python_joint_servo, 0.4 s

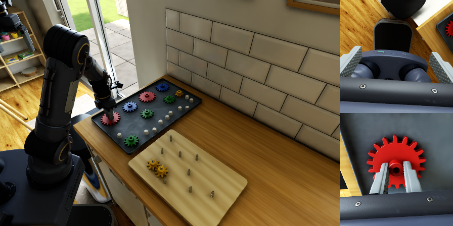R joints 15 16 2 120 -30 43 53, 361 -307 940, 0 0 -100, -71 -71 0, 23. L joints -49 28 -3 59 -13 108 44, 378 -16 1286, 0 0 -100, 0 -100 0, 110. Torso joints 543. Base. Camera -381 -611 1627, 74 1 -67, -1 -100 -2
right.servo_j([0.267, 0.271, 0.026, 2.099, -0.521, 0.749, 0.925])
right.gripper.move(0.023)
left.servo_j([-0.857, 0.484, -0.046, 1.030, -0.228, 1.880, 0.771])
left.gripper.move(0.110)
torso.move(0.543)
base.move(0.000, 0.000, 0.000)

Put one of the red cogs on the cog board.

right.servo_j([0.259, 0.188, 0.045, 2.075, -0.472, 0.852, 0.880])
right.gripper.move(0.000)
base.move(0.000, 0.000, 0.001)
